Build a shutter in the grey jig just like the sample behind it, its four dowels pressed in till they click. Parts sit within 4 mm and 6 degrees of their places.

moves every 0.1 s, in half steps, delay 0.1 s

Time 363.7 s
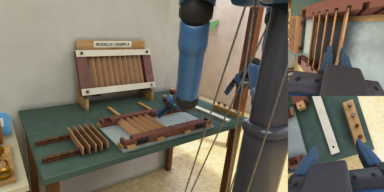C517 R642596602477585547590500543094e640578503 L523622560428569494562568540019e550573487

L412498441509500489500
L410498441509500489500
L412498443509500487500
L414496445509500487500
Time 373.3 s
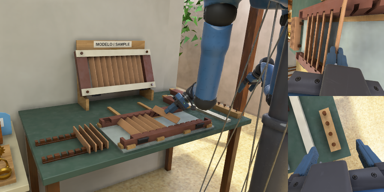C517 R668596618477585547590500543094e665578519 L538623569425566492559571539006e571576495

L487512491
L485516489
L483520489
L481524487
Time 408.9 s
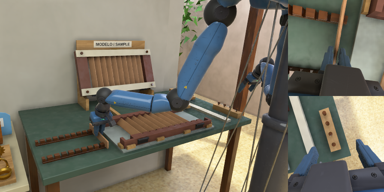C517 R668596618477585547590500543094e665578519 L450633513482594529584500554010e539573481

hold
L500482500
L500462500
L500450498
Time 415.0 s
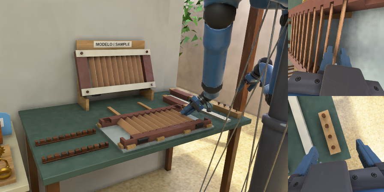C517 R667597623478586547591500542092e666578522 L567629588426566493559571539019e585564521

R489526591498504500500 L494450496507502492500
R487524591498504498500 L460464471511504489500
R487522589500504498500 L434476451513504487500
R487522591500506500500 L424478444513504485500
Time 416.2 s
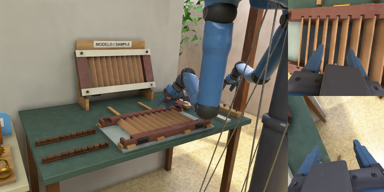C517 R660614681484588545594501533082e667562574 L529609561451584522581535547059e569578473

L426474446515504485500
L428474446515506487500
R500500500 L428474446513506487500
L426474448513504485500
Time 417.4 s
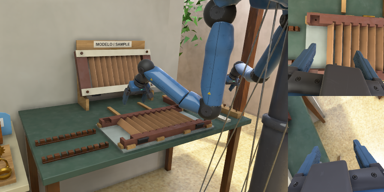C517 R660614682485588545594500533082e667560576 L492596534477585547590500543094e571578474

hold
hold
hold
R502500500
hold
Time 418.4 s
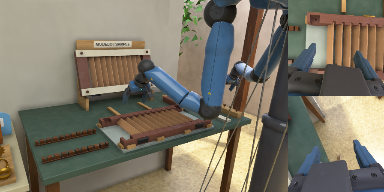C517 R660614682485588545594500533082e667560576 L492596534477585547590500543094e571578474

B514500513
B519501518
R496504504500500500500 B524501522
B529501526
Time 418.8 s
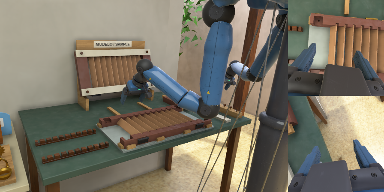C517 R651614688483588545593500536082e661560582 L488595534475585546588500547094e569578477

B532501530
B533501531
B533501531
B533501531
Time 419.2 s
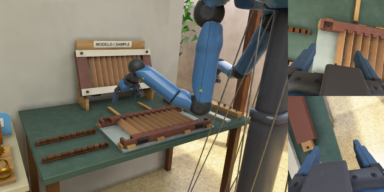C517 R625614702479588543590500544082e645560597 L477596534471585544584500554094e562578484

B532501530
B529500527
B524500523
B519501519
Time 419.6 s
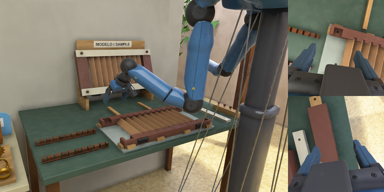C517 R598614714475588541585500552082e628560611 L465596533468585541579500562094e556578491

B514501513
B508500507
L502498496
hold
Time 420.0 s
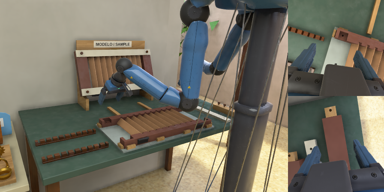C517 R585614718474588540583500556082e619560617 L460596532466585540576500565094e552578494

hold
hold
hold
hold
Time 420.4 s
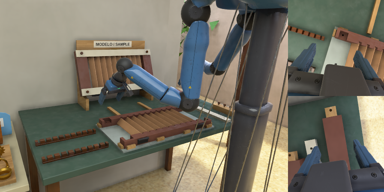C517 R585614718473588540583500556082e619560617 L461596531466585540576500565094e552578494

hold
hold
hold
R500514500
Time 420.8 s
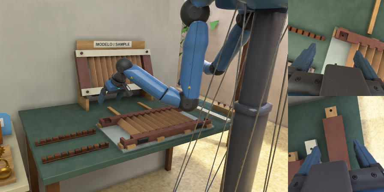C517 R585614718473588540583500556082e619560617 L460596531466585540576500565094e552578494

R498530500
R496542498
R496548498
R498550500
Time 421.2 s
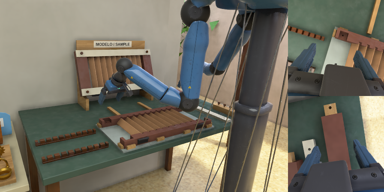C517 R585620718473588540583500556082e619560617 L461596531466585540576500565094e552578494

R498546500
R500540500
R500536498500500500460
R500528500500500500460
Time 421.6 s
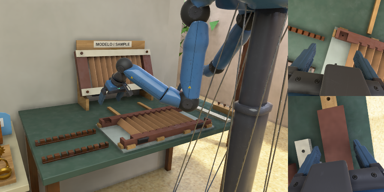C517 R584631718473588540583500556082e618558619 L461596531466585540576500565094e552578494

R500518500500500500460
R500508498
R502502498500500500460
R502502498500500500490
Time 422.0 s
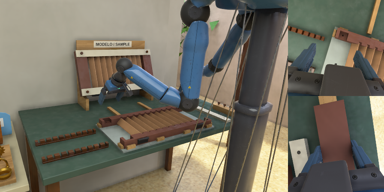C517 R584635718473588540583500556070e618556621 L461596531466585540576500565094e552578494

R500502498500500500490
R500502498500500500490
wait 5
R500482498
R500460500
R500438504
R500428496
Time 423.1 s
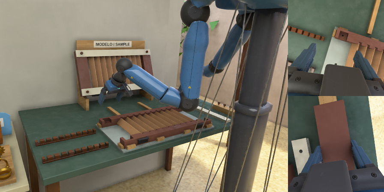C517 R584631717473588539583500556070e618558619 L461596532466585540576500565094e552578494

R500436470
R496452444
R496476421
R495492405
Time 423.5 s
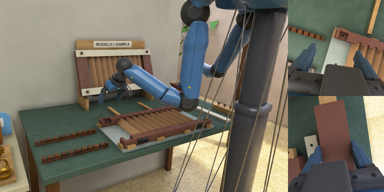C517 R584618711473588539583500556070e620564610 L461596532466585540576500565094e552578494

R494498397
R494498397
R494500397
R496500399500500500500
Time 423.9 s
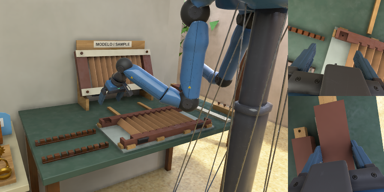C517 R583617689473588540583500556070e623574590 L461596531466585540576500565094e552578494

R494500399
R494500397
R496500397
R496498397
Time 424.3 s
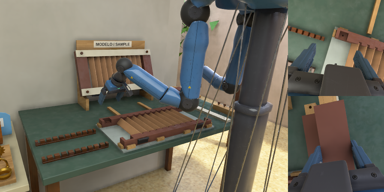C517 R582618667474588540583500556070e629578571 L461596531466585540576500565094e552578494

R494498397
R494500399
R496500399
R496498399
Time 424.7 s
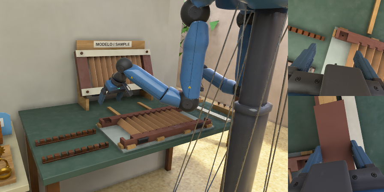C517 R581618644474588540583500556070e638577554 L461596531466585540576500565094e552578494

R496498397500502500500
R496500399
R496500399
R494500399
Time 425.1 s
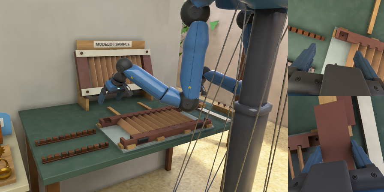C517 R580617622475588541584499555070e654573544 L461596531466585540576500565094e552578494

R495500403
R495502413
R497510440
R497516464
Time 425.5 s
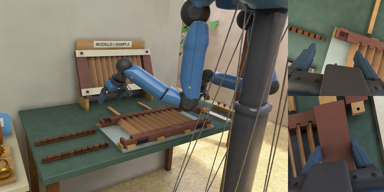C517 R579618601474588541584499555070e670569552 L461596531466585540576500565094e552578494

R499512484
hold
R500500498
hold
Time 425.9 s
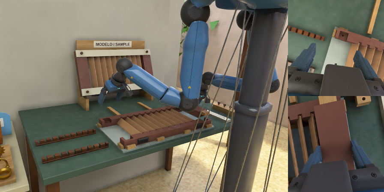C517 R578620596474588540584500555070e672568555 L461596531466585540576500565094e552578494

hold
R500506500
R498514498
R498516498
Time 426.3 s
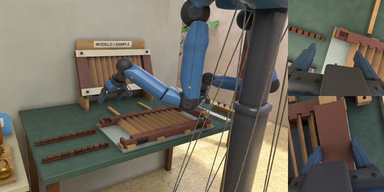C517 R578622596474588540584500555070e672568556 L461596531466585540576500565094e552578494

R500518500
R502526500
R500532498
R500530498
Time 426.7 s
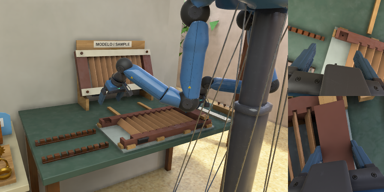C517 R578627596474588540584500555070e671569556 L461596531466585540576500565094e552578494

R500526500
R500514500
hold
hold
R502502498500500500510
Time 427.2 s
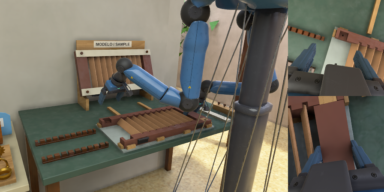C517 R578632596474588540584500555070e671569556 L461596531466585540576500565094e552578494

R502502498500500500508
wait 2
R500502500
hold
R500490500
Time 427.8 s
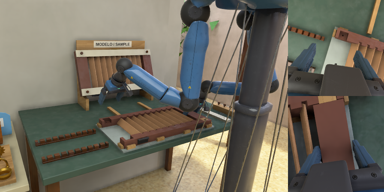C517 R578632596474588540584500555078e671569556 L461596531466585540576500565094e552578494

R500476500
R500462500
R500452500
R497456518496500498500
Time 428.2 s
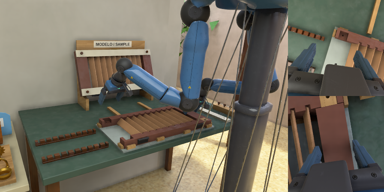C517 R578627596474588540583500555078e672569556 L461596531466585540576500565094e552578494

R490468551490500493500
R484480577487502491500
R479490591485502489500
R478494599483500489504
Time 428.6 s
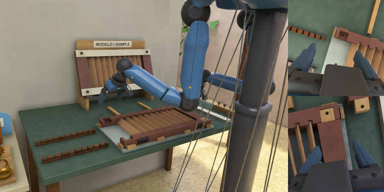C517 R576620606477591534584500555078e661572550 L461596531466585540576500565094e552578494

R480492601483500489500
R482492601483500487500
R482494599483500487500
R480492599483500489500
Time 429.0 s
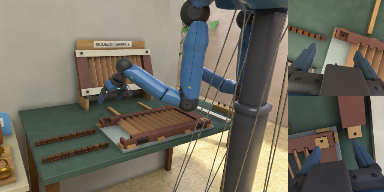C517 R572619628486597521584500555078e636578560 L460596531466585540576500565094e552578494

R481492597485500489500
R481492597485500489500
R481492593485500489500
R484492577487500491500
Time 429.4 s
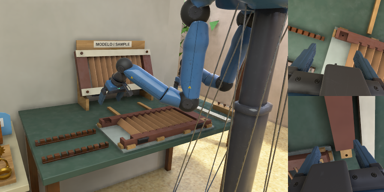C517 R567617650494600508584501555082e618575583 L461596531466585540576500565094e552578494

R490494555490500493500
R496494532496500496500
R499496512
hold
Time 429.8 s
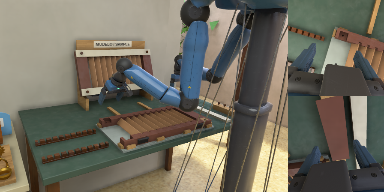C517 R565616663500600500583500555082e609569598 L460596532466585540576500565094e552578494

hold
hold
hold
R498500500
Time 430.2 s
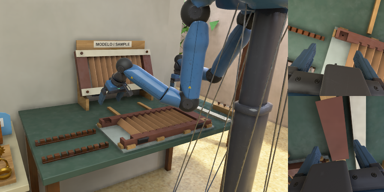C517 R565616663500600500583500555082e609568598 L461596531466585540576500565094e552578494

R498500500
R498500500
hold
hold
hold
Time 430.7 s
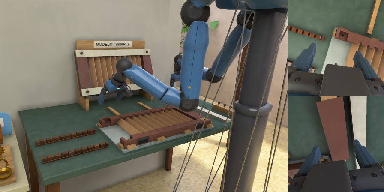C517 R564616663500600500583500555082e609568598 L461596531466585540576500565094e552578494

R500514500
R500530500
R502542500
R502548500
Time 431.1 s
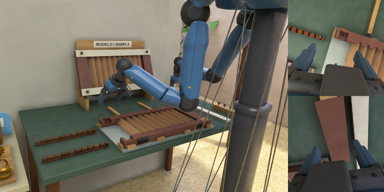C517 R564621663500600500583500555082e609569597 L461596531466585540576500565094e552578494

R502548500
R500546500
R500542500
R500536500500500500460
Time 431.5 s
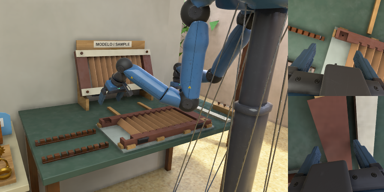C517 R565632664500600500583500555082e610569597 L461596531466585540576500565094e552578494

R500528500500500500460
R500518500500500500460
R500508500
R500502500500500500460
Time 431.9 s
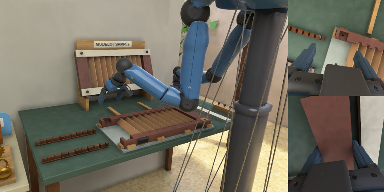C517 R565637664500600500584500555070e609568598 L461596531466585540576500565094e552578494

R500500500500500500490
R500500500500500500490
R500500500500500500490
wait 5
R500480500
R500458500
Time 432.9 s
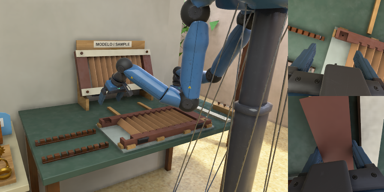C517 R565637664500600500584500555070e609568598 L461596531466585540576500565094e552578494

R500440500
R498430496
R486436475
R472450452
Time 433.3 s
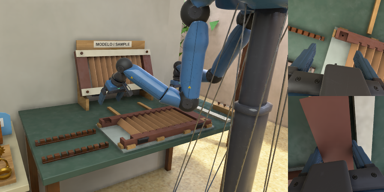C517 R564626663500600500584500555070e610569597 L461596531466585540576500565094e552578494

R461470433
R457484429
R467492439
R477492460
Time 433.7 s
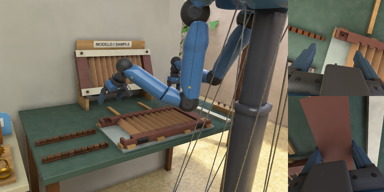C517 R557618650500600500584500555070e609571590 L461596531466585540576500565094e552578494

R489496481
hold
R500498500
hold
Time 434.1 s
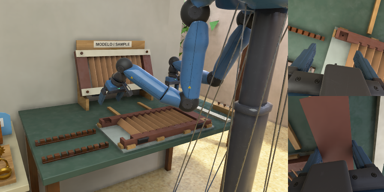C517 R554618645500600500584500555070e609572588 L461596531466585540576500565094e552578494

hold
hold
R500496498
hold
R502496498
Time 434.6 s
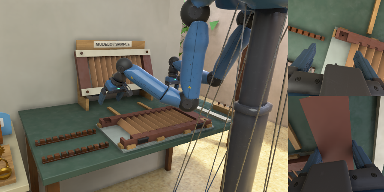C517 R553618645500600500584500555070e609572588 L460596531466585540576500565094e552578494

hold
hold
hold
R500494500 L500494500
R500480500e500482500 L500482500e500482500
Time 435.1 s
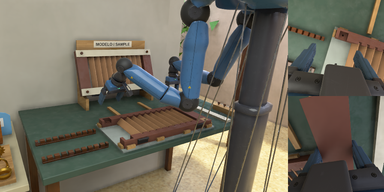C517 R554617645500600500584500555070e609572588 L461596531466585540576500565094e552578494

R500464500e500464500 L500468498e502464500
R500460500e500458500 L502462498e502458500
R500466498e500466500 L502468498e502466500
R500478498e500480500 L500480500e500480500
